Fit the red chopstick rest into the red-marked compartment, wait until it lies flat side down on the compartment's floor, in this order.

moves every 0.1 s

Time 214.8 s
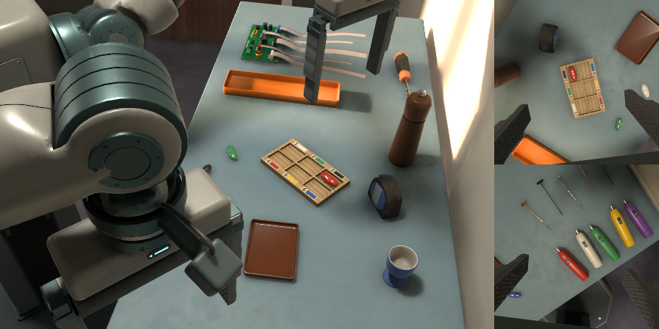C546 R482617304500600500418500443128e401572289 L541624416500600500418500443128e513565496

R498499500 L498499500500500500475
L499506501
L500518501500499500462
L502535502500497500500
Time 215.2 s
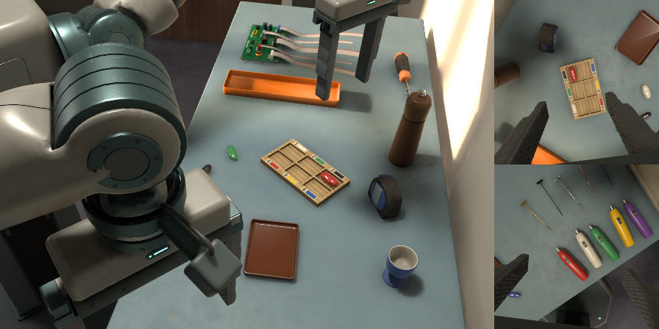C546 R481617304500600500418500443128e401572289 L541627416500600500418500443078e513566496

R499499501 L503551503500496500475
L504562503500496500500
L503567503500496499475
L502570502500497499500
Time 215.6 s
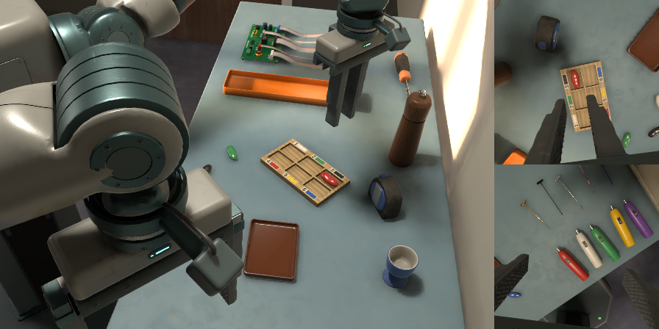C546 R482617304500600500418500443128e401572289 L543646417500600500421500439028e517574498

L501570501500497499500
L499567501500496500500
L499562501500496500500
L499551501500496500500
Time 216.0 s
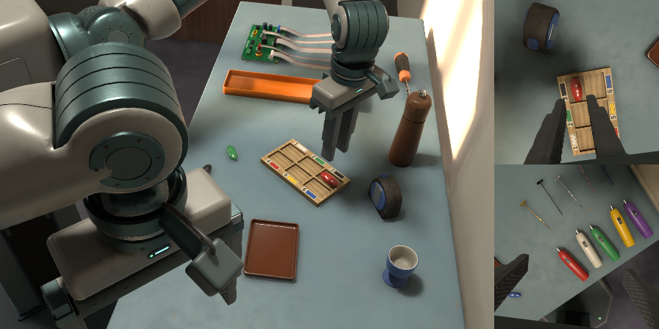C546 R482617304500600500418500443128e401572289 L543667417499600500423500436028e521583498

L498540501
L498526501500498499500
hold
L499505500
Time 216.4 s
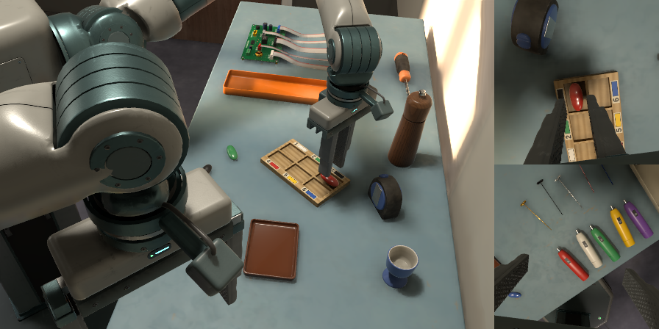C546 R482617304500600500418500443128e401572289 L543676417500600500425500434028e523586497

hold
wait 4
L499498501
L498497501
hold
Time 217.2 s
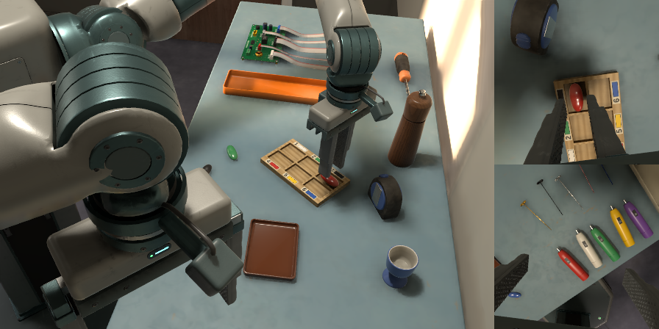C546 R482617304500600500418500443128e401572289 L543676417500600500425500434028e523586497

hold
hold
L499500500
L499505500499500500500
L500512499
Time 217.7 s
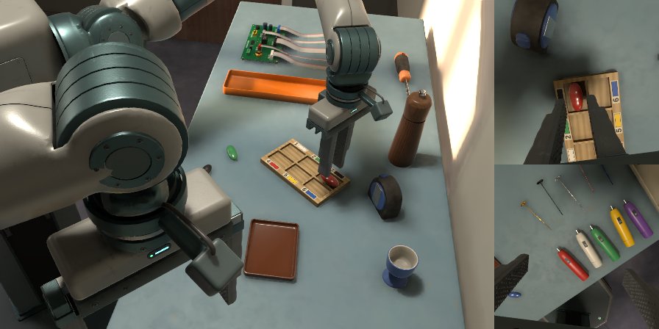C546 R482617304500600500418500443128e401572289 L543676417500600500425500434028e523586497

L500515500
L500515500
L499512500
L499509500
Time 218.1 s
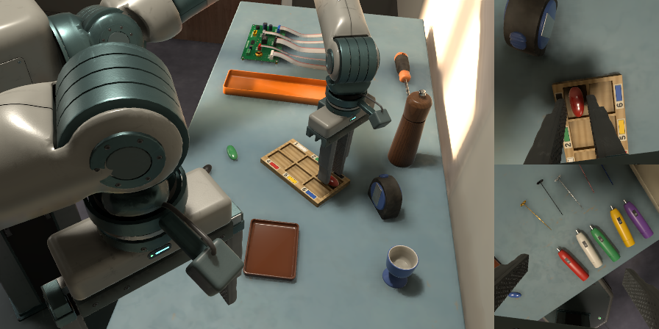C546 R482617304500600500418500443128e401572289 L543681417500600500425500434028e524588497

L499506500
L499504500
hold
hold
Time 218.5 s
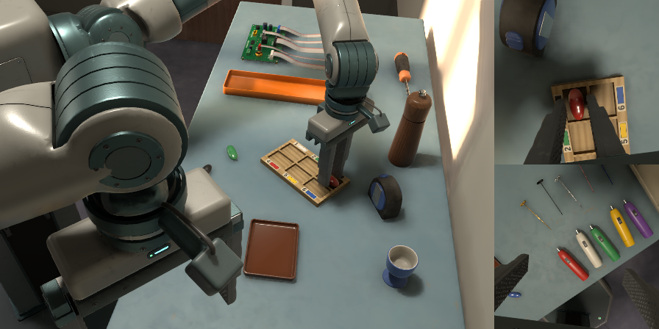C546 R481617304500600500418500443128e401572289 L543682417500600500425500434028e524589496

hold
L498501500500500500487
hold
hold
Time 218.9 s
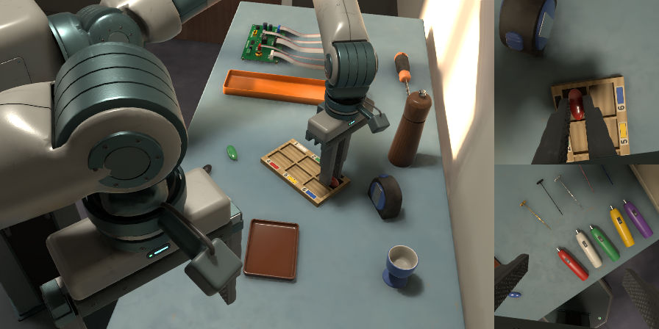C546 R482617304500600500418500443128e401572289 L543682417500600500425500434018e525589496

L498501501500500500495
hold
L498498500
L498495500
L499489500
L499482500
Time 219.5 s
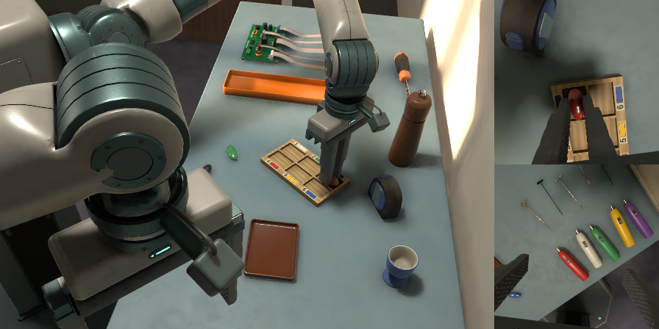C546 R482617304500600500418500443128e401572289 L543681417500600500425500434018e524589496

L499481501
L499483501
hold
hold
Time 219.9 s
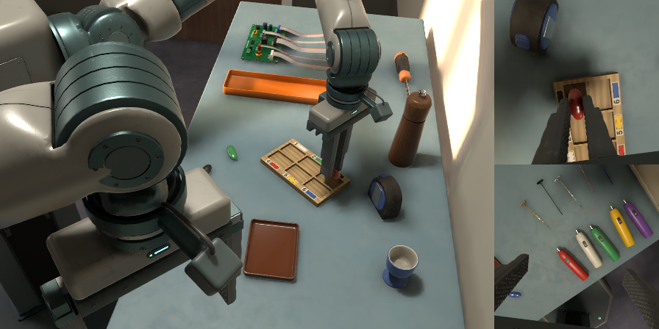C546 R482617304500600500418500443128e401572289 L543676417500600500425500434018e523587497

L499497500
hold
hold
L488498506
L477498513
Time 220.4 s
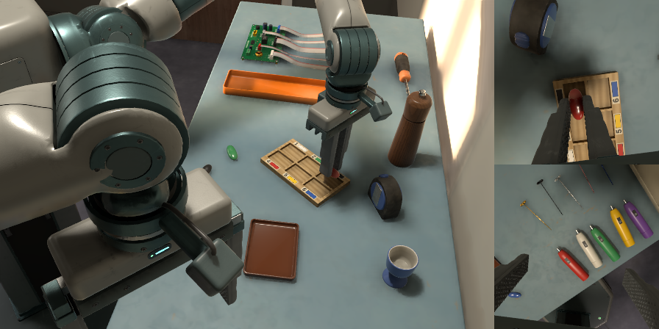C546 R482617304500600500418500443128e401572289 L542676418500600500425500434018e523586497

L465497520
L457498524
L452500526
L452502527
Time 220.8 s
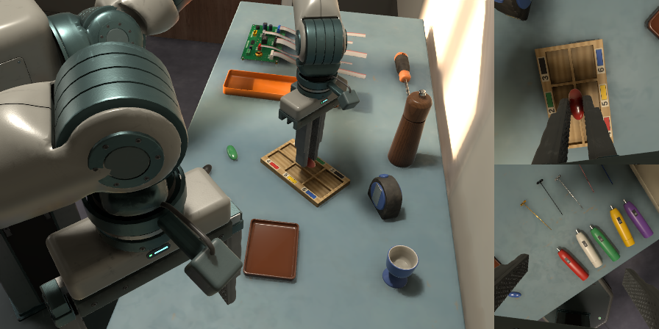C546 R481617304500600500418500443128e401572289 L530676425501600500425501434018e515576501

L457504524
L465505519
L476504512500500501500
hold
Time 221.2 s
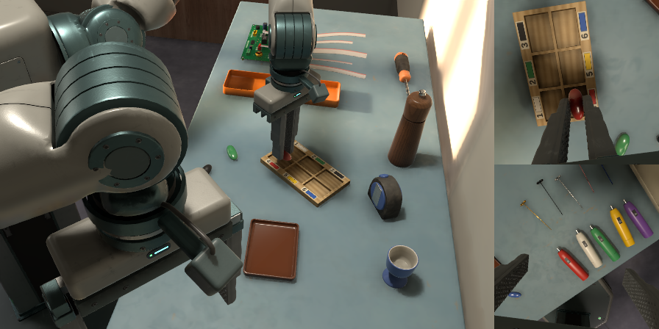C546 R482617304500600500418500443128e401572289 L519678430500600500425500434018e509570505

L494500503
hold
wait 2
L500503500
L501507500
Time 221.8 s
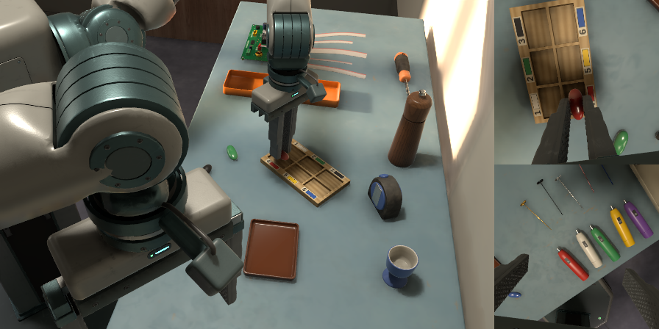C546 R482617304500600500418500443128e401572289 L519678431500600500425500434018e508570505

L501510500
L501510500
L499508500
L499506500
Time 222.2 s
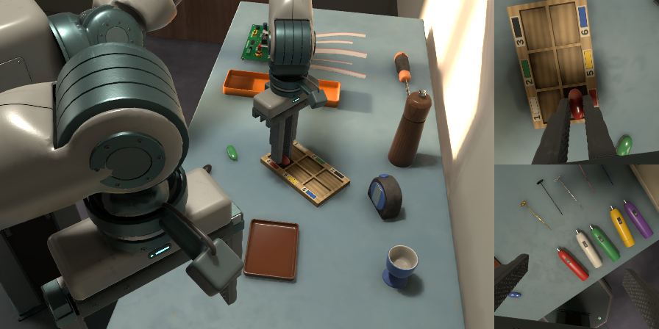C546 R482617304500600500418500443128e401572289 L520681431500600500425500434018e510572504

hold
hold
hold
hold
L499499500500500500515
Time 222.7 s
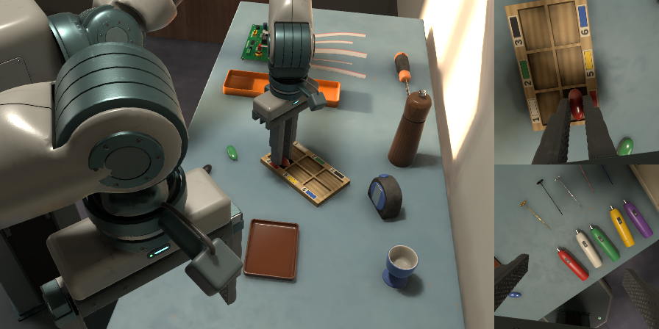C546 R482617304500600500418500443128e401572289 L519682431500600500425500434018e510572504

L499499500500500500510
hold
hold
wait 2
L498497501
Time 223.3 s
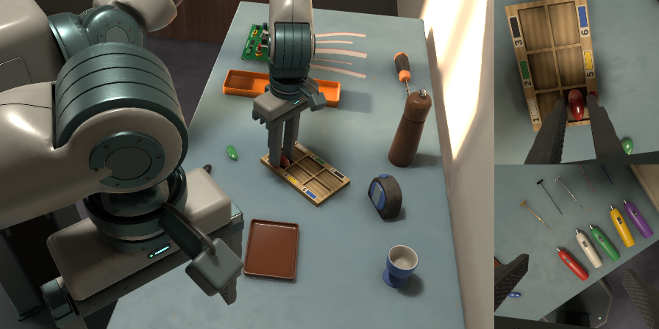C546 R482617304500600500418500443128e401572289 L520682431500600500425500434028e511572504

L498493501
L499484500500500499512
L499473500
L499461500500500499530
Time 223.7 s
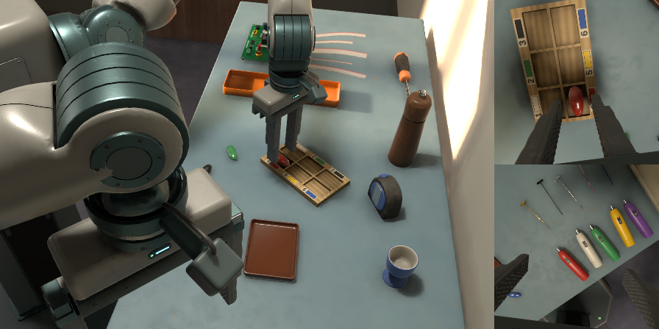C546 R482617304500600500418500443128e401572289 L519677431500600500425500434055e509570505

L499450501500500500500
L499446500500500500531
L498448500
L498457500500500501529
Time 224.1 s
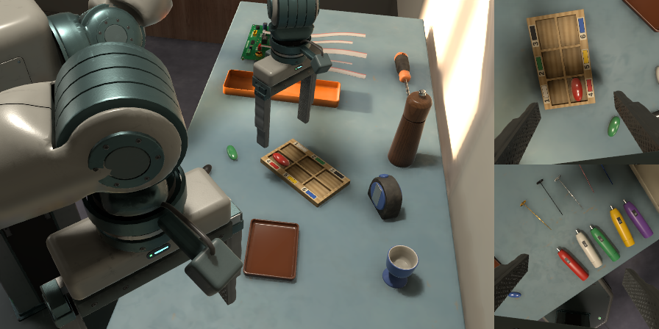C546 R481617304500600500418500443128e401572289 L519662431501600500425500434115e500563507

L498468500
L499479500
L499488500500500500500
hold
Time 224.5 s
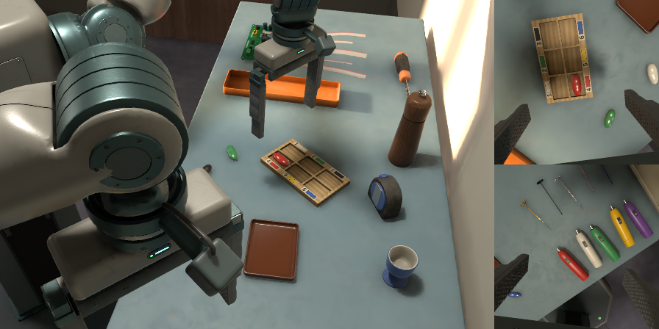C546 R482617304500600500418500443128e401572289 L519655431500600500425500434128e497560508

hold
hold
hold
hold
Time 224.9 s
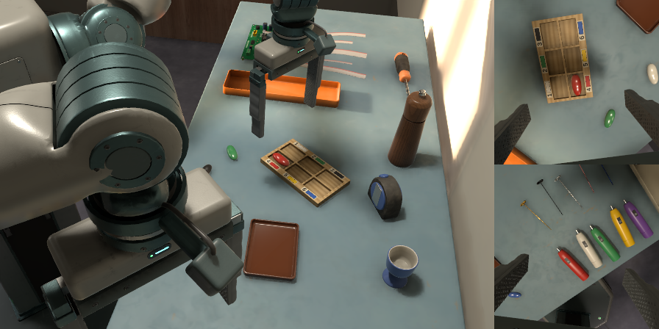C546 R482617304500600500418500443128e401572289 L520655431500600500425500434128e496560508

hold
hold
hold
hold
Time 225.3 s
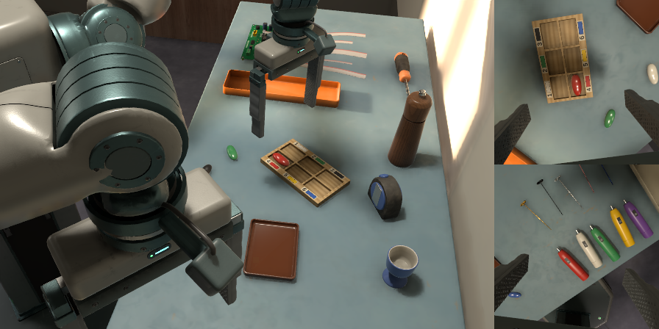C546 R482617304500600500418500443128e401572289 L520655431500600500425500434128e496560508

hold
hold
hold
hold
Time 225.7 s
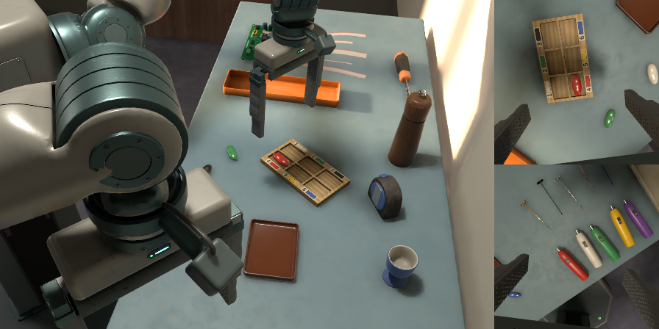C546 R482617304500600500418500443128e401572289 L520655431500600500425500434128e496560508

hold
hold
hold
hold
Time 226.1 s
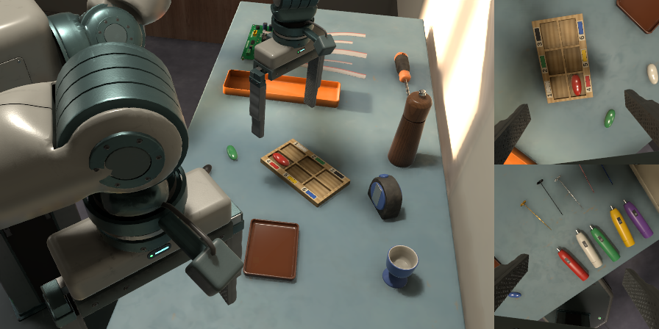C546 R482617304500600500418500443128e401572289 L520655431500600500425500434128e496560508

done
